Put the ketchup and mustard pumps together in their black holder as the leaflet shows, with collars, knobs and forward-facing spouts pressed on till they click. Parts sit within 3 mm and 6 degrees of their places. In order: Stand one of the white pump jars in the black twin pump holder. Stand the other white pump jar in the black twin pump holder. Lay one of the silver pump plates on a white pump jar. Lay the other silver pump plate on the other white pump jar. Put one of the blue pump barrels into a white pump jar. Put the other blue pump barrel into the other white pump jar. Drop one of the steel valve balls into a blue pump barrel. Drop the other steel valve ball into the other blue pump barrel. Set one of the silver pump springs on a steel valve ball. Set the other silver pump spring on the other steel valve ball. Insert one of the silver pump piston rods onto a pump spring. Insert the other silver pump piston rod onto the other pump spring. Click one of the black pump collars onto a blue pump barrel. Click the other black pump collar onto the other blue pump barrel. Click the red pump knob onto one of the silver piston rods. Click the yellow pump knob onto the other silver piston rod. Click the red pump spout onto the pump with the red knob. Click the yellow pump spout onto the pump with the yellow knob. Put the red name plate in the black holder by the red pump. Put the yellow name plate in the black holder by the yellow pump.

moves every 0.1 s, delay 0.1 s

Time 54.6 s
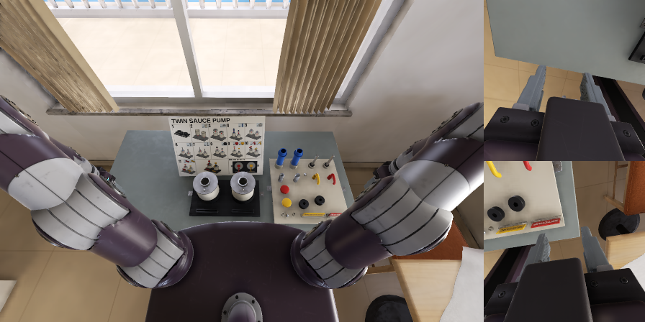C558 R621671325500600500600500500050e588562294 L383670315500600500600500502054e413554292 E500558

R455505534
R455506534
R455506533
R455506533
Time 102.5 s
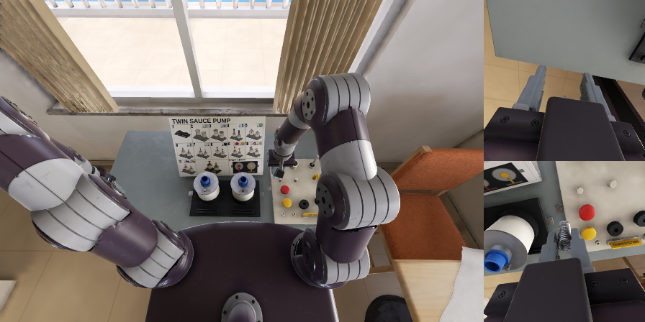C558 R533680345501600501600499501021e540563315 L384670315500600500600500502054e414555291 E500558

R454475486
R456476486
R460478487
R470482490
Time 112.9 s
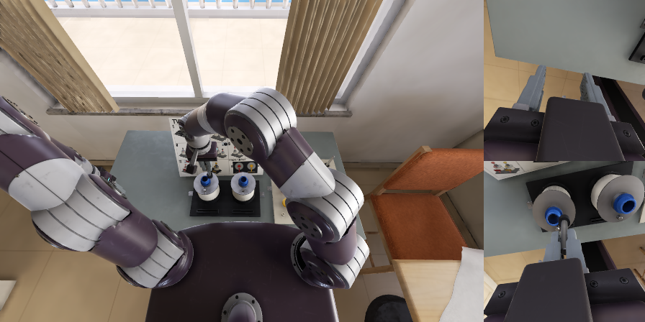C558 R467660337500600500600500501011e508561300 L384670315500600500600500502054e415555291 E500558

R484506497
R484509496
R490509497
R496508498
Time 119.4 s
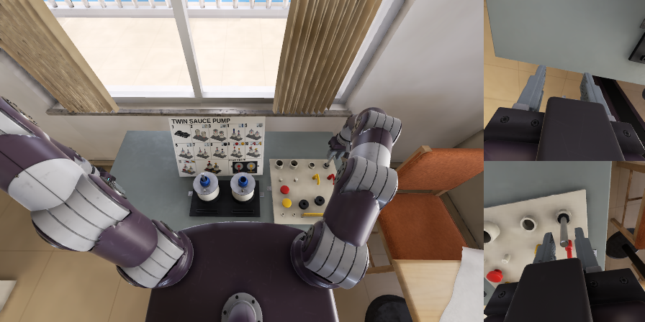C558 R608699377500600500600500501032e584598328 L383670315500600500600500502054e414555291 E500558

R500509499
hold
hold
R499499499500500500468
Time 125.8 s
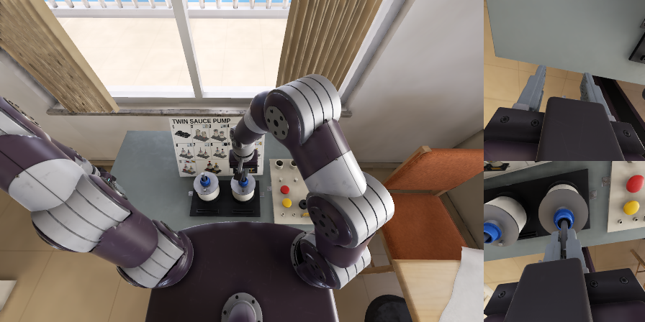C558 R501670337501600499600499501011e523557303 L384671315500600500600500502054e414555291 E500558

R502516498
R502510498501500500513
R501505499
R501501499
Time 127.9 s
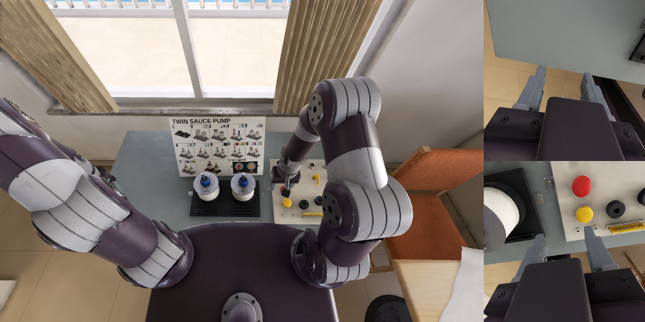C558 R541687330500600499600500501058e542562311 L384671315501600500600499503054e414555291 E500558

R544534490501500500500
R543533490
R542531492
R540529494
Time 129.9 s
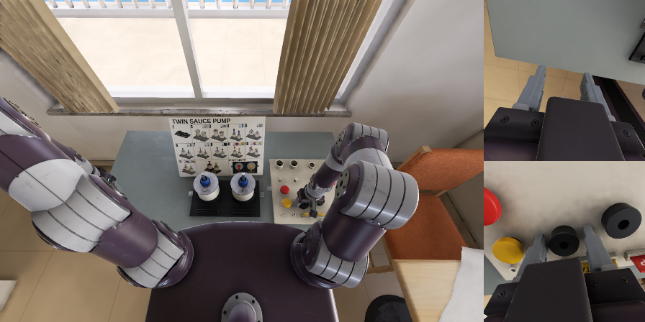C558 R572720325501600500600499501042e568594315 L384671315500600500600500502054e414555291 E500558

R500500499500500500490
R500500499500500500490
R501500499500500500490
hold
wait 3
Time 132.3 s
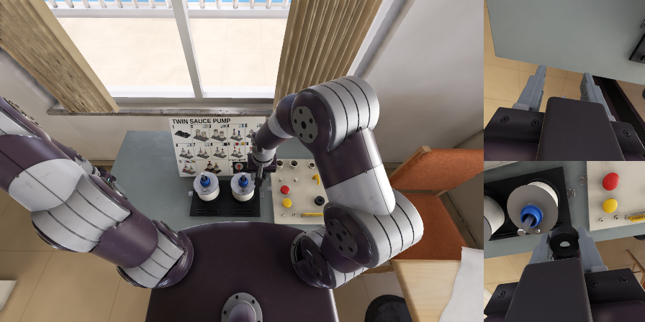C558 R516669332501600500600499501041e532554298 L384671315500600500600500503054e414555291 E500558

R444486508
R442491508500500501500
R442493508
R442493509
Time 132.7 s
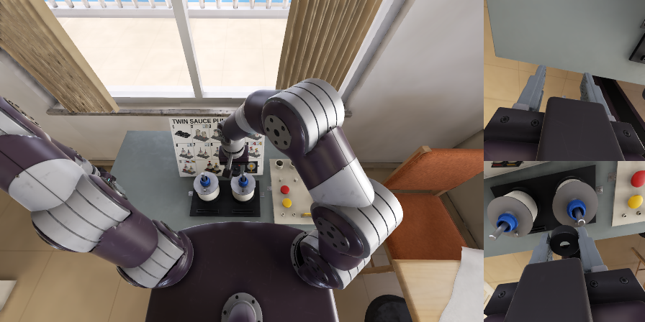C558 R490662336501600500600499501041e522555298 L384671315500600500600500502054e414555291 E500558

R443494508
R446495508
R456496506
R469496504
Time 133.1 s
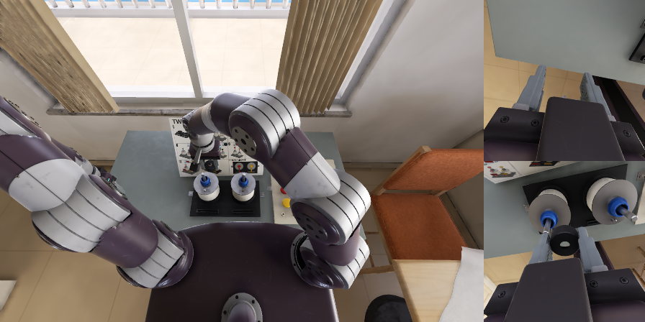C558 R468659339501600500600499501041e510562301 L384671315500600500600500502054e415555291 E500558

R484497501
R495498499
R500499499
hold
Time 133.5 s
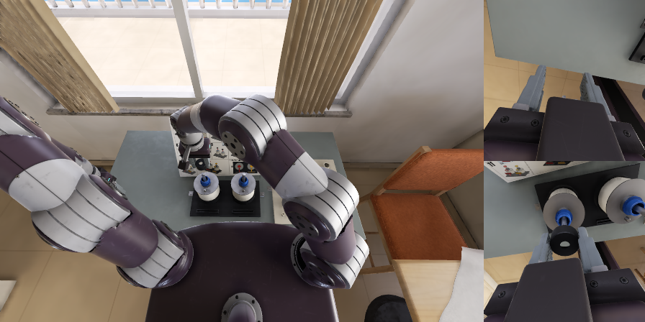C558 R462659340500600500600500501041e505565301 L384671315500600500600500502054e415555291 E500558

R500501499
R500508496
R500516492
R500521491
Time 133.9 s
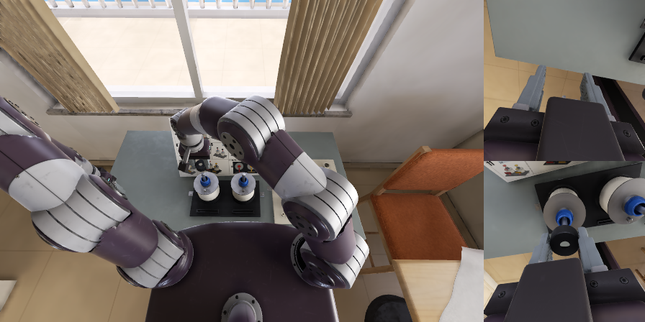C558 R461661339500600500600500501041e505566301 L384671315501600500600499503054e415555291 E500558

R500522492
R501520495
R501517497
R501513499
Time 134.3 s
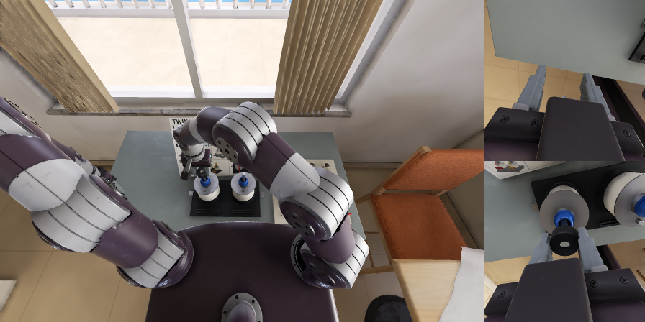C558 R461670337500600500600500501041e502570302 L384671315501600500600499502054e415555291 E500558

R501509499
hold
hold
hold
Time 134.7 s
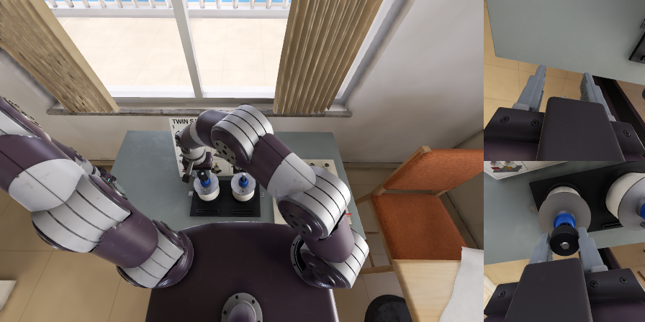C558 R461674337500600500600500501041e501572303 L384671315501600500600499502054e415555291 E500558

R502508499
R502517499
R502520499
R501517499
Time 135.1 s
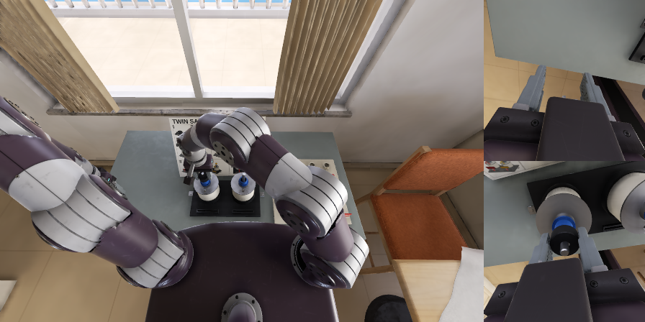C558 R461678337501600500600499501041e500574304 L384671315500600500600500502054e415555291 E500558

R501514498
R502513498
R501511499
R501509499
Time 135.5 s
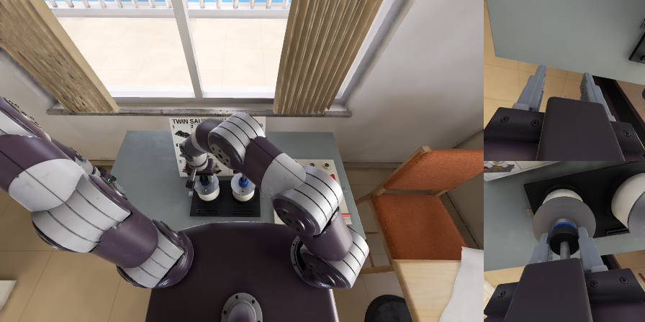C558 R461684337500600500600500501041e499578305 L384671315500600500600500502054e415555291 E500558

hold
hold
hold
R502506499
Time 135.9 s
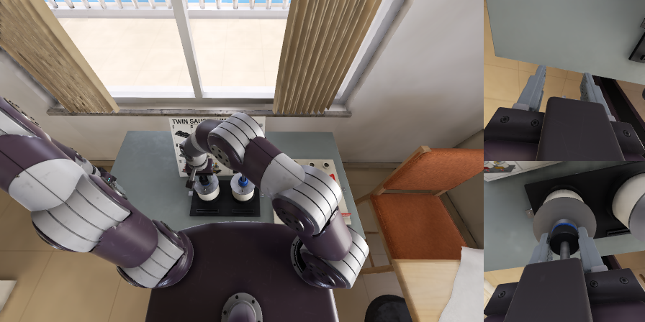C558 R461684337500600500600500501041e498579306 L384671315500600500600500503054e414555292 E500558

R502504499
R502501499
R502499498500500499513
hold
R501498499500500500500
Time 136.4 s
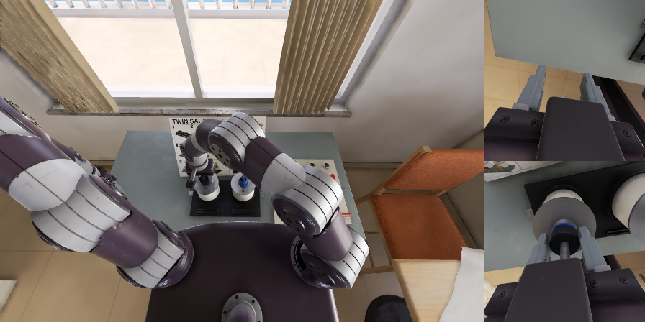C558 R461684337500600500600500501045e499579306 L384671315501600500600499503054e415555292 E500558

hold
R501496499
R501485499
R501473499
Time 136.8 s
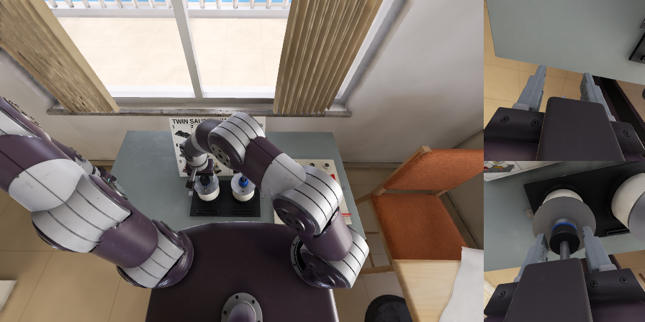C558 R461684337500600500600500501054e499578305 L384670315500600500600500502054e415555291 E500558

R501463499
R502461499
R511468499
R523479498499500499504
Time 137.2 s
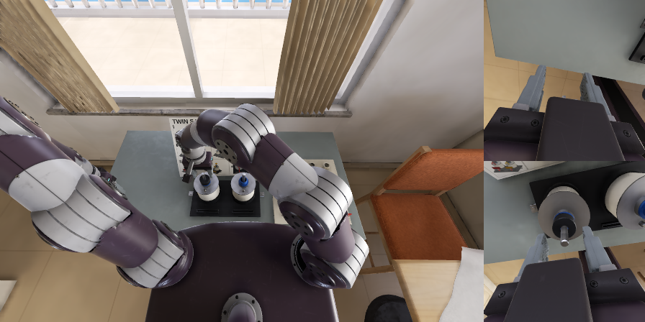C558 R462671336500600500600500501054e502570302 L384671315501600500600499502054e415555291 E500558

R538487497
R551492496500500500500
R558495495
R560498494
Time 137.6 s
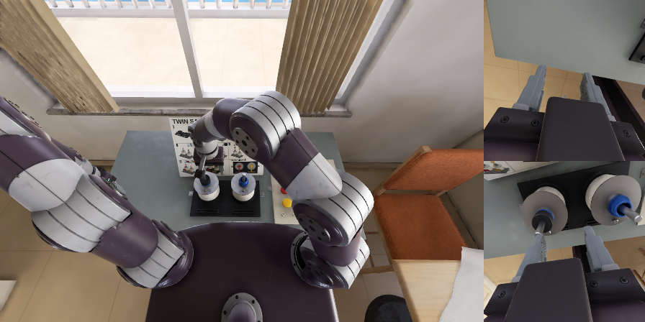C558 R475665336500600500600500501058e512561300 L384671315501600500600499502054e415555291 E500558

R559499494
R559500494
R559502495
R559506495
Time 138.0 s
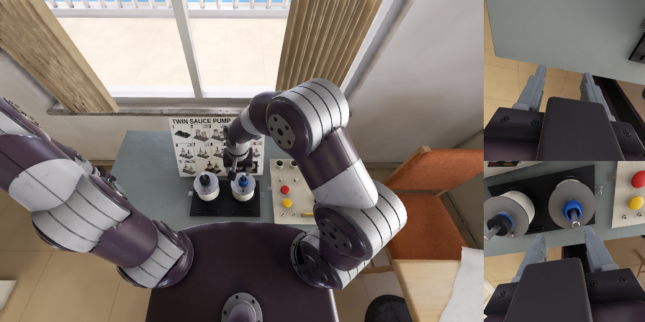C558 R499664335499600500600501501058e525555298 L384671315501600500600499503054e414555291 E500558

R558512494
R556518495
R553525495
R552528495
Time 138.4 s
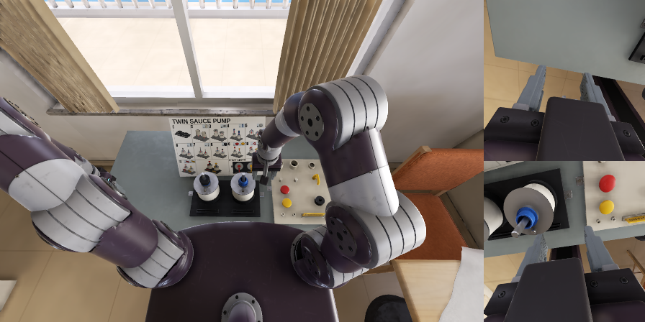C558 R522669333499600500600501501058e536554299 L384670315501600500600499503054e414555292 E500558

R551529495500500499500
R551529495
R552530495
R552530495
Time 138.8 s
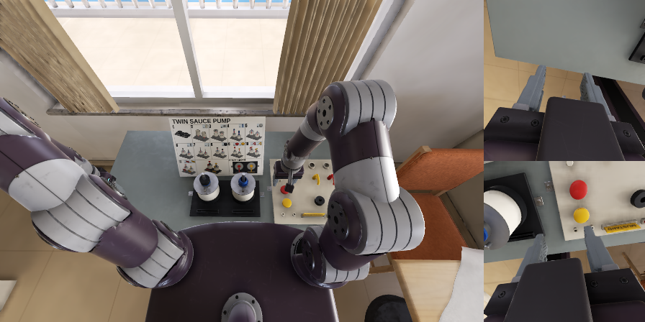C558 R543681332499600500600501501058e546560307 L384671315501600500600499502054e414555291 E500558

R551530495
R551530495
R551530495
R551529495
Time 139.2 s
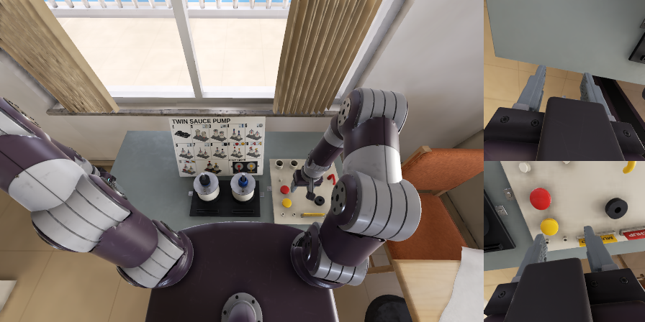C558 R561692331499600500600501501058e561570314 L384671315501600500600499502054e414555291 E500558

R550529495
R547527495
R538522496
R528515497
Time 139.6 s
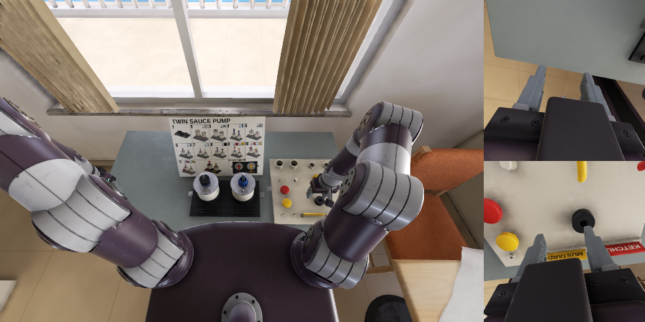C558 R583706330500600500600500501058e577582316 L384670315501600500600499502054e414555291 E500558

R515508498
hold
hold
hold
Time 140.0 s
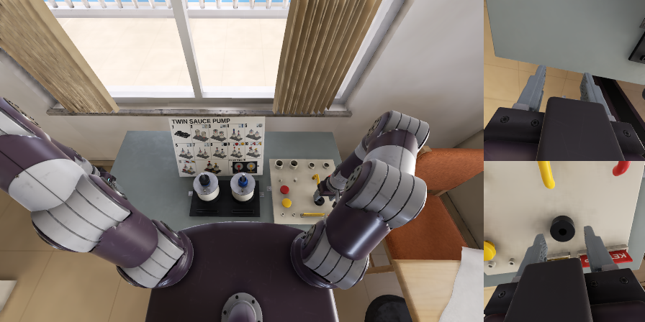C558 R591710329500600500600500501058e583586315 L383670315500600500600500502054e414555291 E500558

R500510499
R499520499
R498523499
R499518499
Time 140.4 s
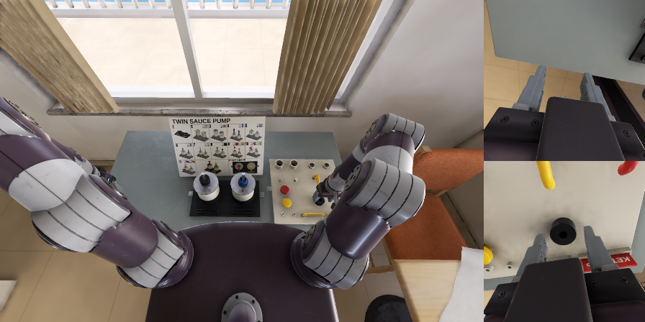C558 R591714329501600500600499501058e583590317 L384670315500600500600500502054e414555291 E500558

R500510499
R500503498
hold
R500499499500500500460
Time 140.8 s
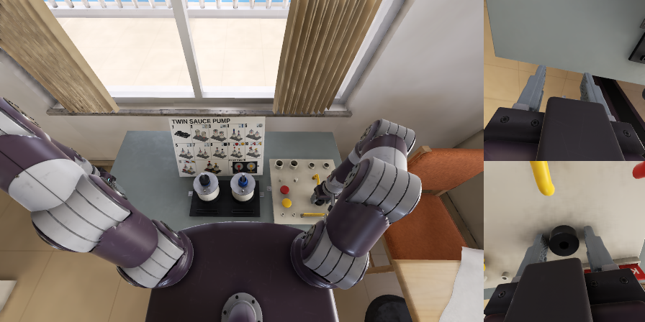C558 R590720329501600500600499501058e584595318 L383670315500600500600500502054e414555291 E500558

R500500500500500500460
R500500500500500500460
R500499499500500500490
R500499499500500500490
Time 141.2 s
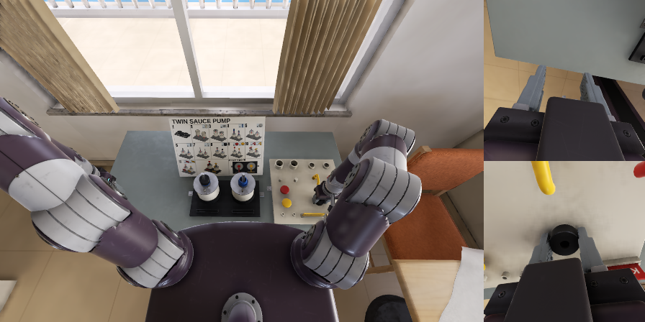C558 R590720329501600500600499501041e584595318 L384670315500600500600500502054e414555291 E500558

R501499499500500500490
hold
hold
hold
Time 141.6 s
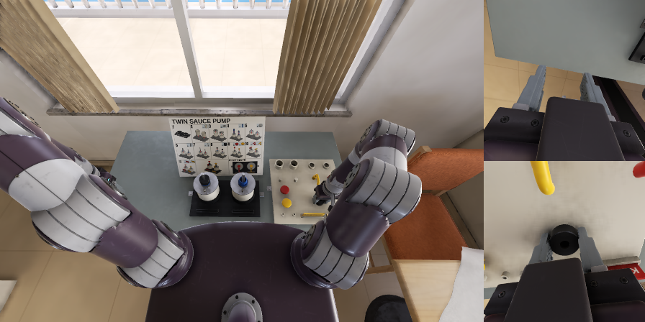C558 R590720329501600500600499501041e584595318 L384670315500600500600500502054e414555291 E500558

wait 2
R497489500
R493478500
R482473501
R471474503
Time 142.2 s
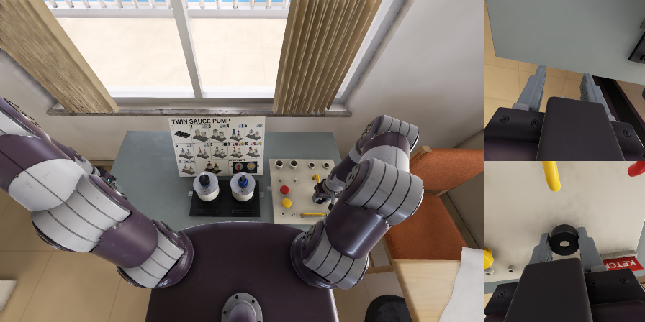C558 R588714329501600500600499501041e582591317 L383670315500600500600500503054e414555291 E500558

R461473505
R456471505
R454470505
R453470505
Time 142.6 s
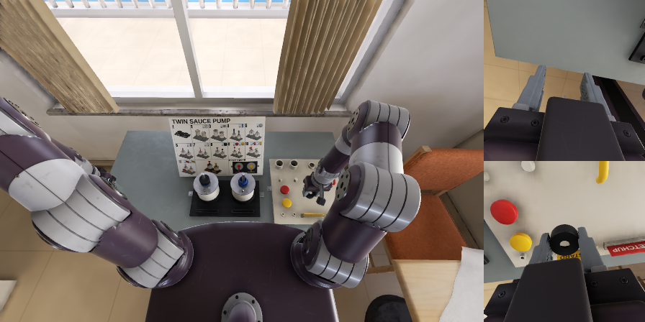C558 R572702331502600500600498501041e569579316 L384671315500600500600500502054e414555291 E500558

R453470505
R454470505
R454470505
R454470506
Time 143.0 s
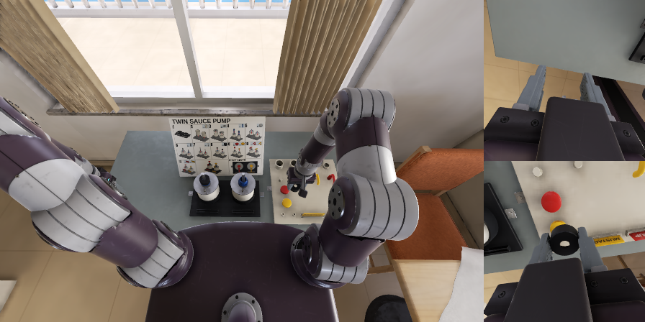C558 R556691333502600500600498501041e553568313 L384671315500600500600500503054e414555291 E500558

R454470506
R454470506
R454470506
R454470506500500501500
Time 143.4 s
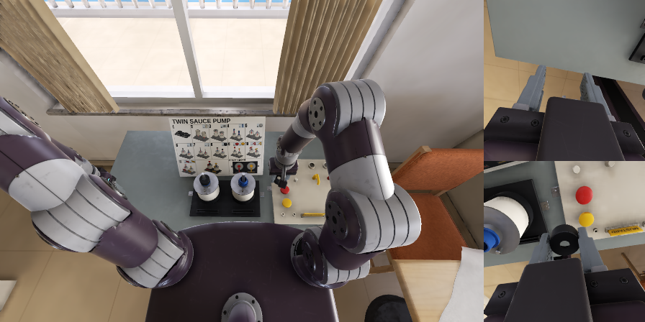C558 R534678336501600500600499501041e541560306 L384671315500600500600500503054e414555291 E500558

R453470506
R453471506
R455472506
R457475505
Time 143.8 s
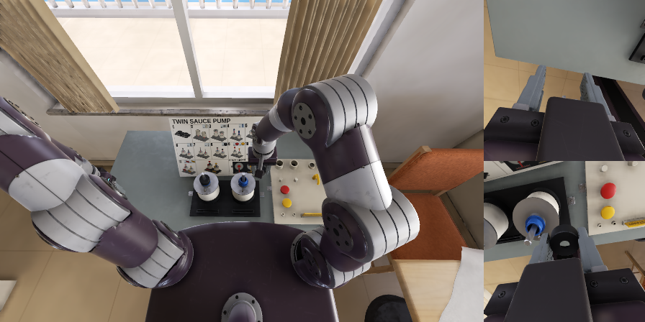C558 R515665338501600500600499501041e533554300 L384671315500600500600500502054e414555291 E500558

R465480504
R475486503
R487493501
hold
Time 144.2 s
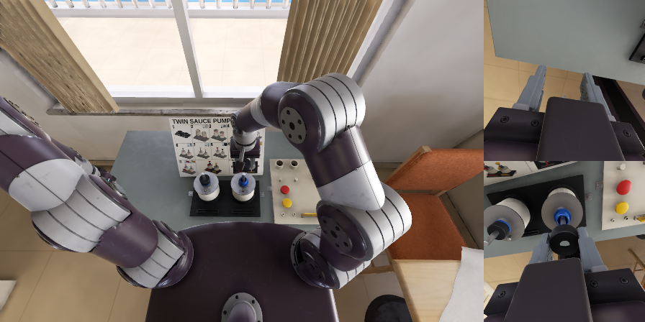C558 R502658340501600500600499501041e527553298 L384671315500600500600500502054e415555291 E500558

R501499499
hold
R501500498
R501509495
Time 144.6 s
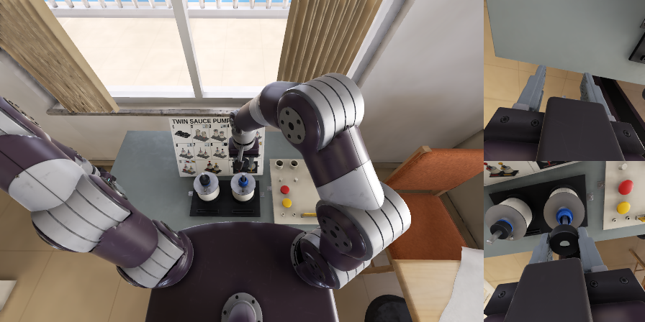C558 R501658340500600500600500501041e527553298 L384671315500600500600500502054e414555291 E500558

R501518492
R501523491
R502523492
R502522494
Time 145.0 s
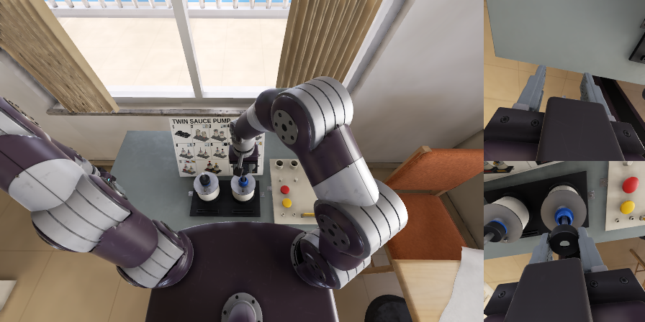C558 R501666337501600500600499501041e525555300 L384671315501600500600499503054e414555291 E500558

R501519497
R501514498
R501509499
R501505499
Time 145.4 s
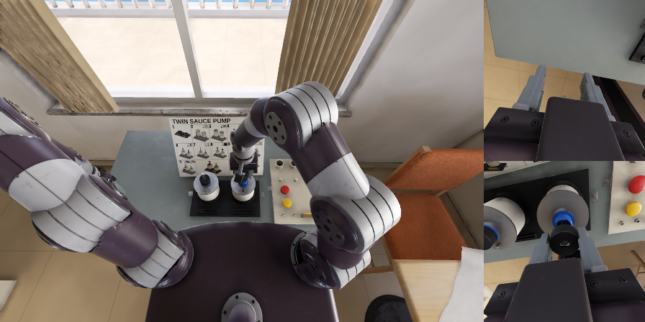C558 R501673336500600500600500501041e523560303 L384671315501600500600500502054e414555291 E500558

hold
hold
hold
R501508499
R501516500
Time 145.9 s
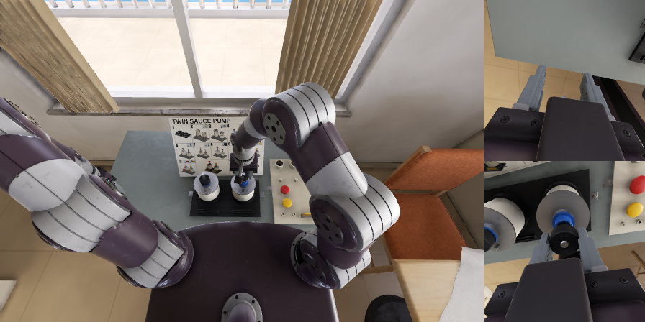C558 R501674337500600500600500501041e523560303 L384671315501600500600499503054e414555291 E500558

R501520500
R501518499
R501515499
R501512499
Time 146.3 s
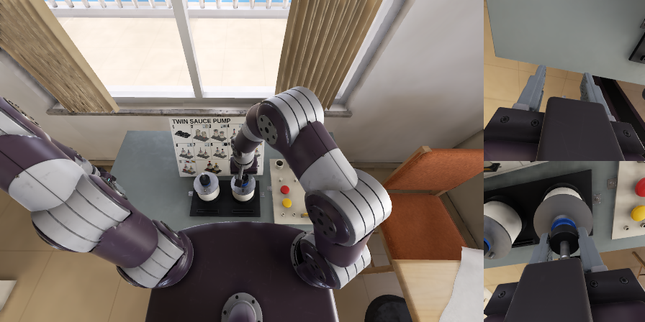C558 R501682337501600500600499501041e520565307 L384671315501600500600500502054e415555291 E500558

R501510499
R501509499
hold
R501509499
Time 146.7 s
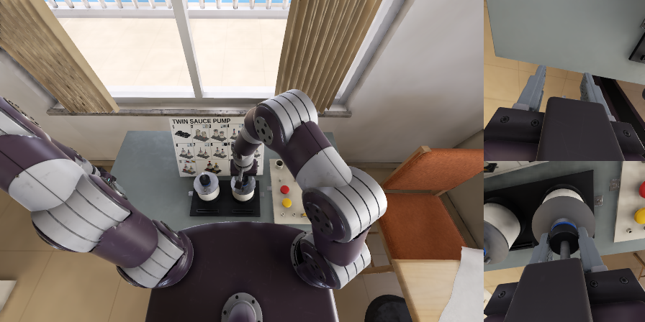C558 R501685337500600500600500501041e519568309 L384671315500600500600500503054e414555292 E500558

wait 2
R501506499
R501503499
R501501499
R501499499499500500513
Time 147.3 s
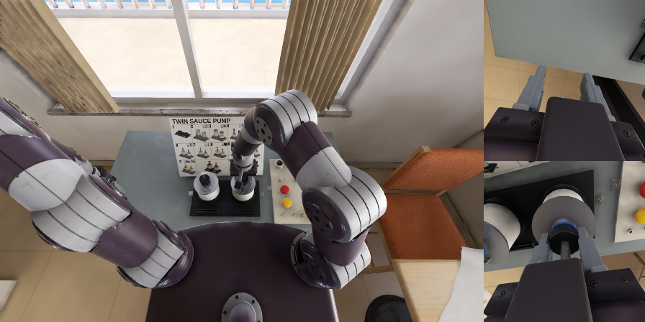C558 R501685337500600500600500501041e519568309 L384671315501600500600499503054e414555292 E500558

hold
R501499499500500500500
hold
R501496499
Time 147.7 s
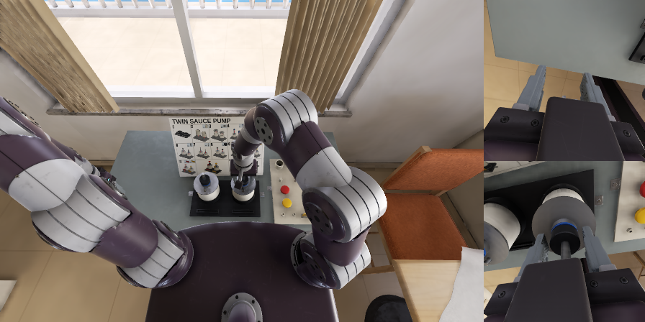C558 R501685337500600500600500501054e520568308 L384670315501600500600499502054e415555291 E500558

R501485499
R501472500
R501461499
R504457499
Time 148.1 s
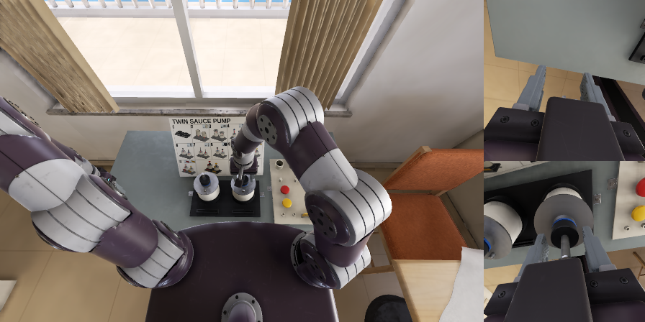C558 R501681337500600500600500501054e521564306 L384671315501600500600499502054e415555291 E500558

R514465500
R526478502500500500505
R537497502
R543514502
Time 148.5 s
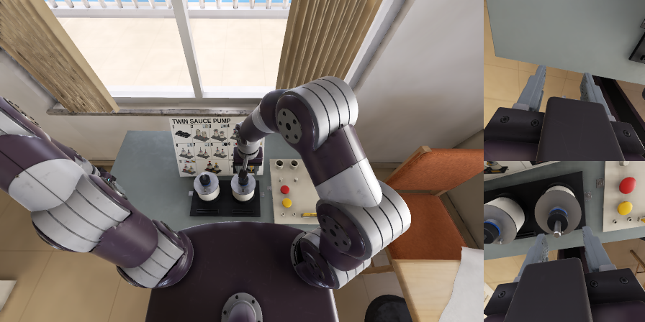C558 R506665338500600500600500501055e528555300 L384671315501600500600499502054e415555292 E500558

R543530502
R540538501
R539543500
R539544501
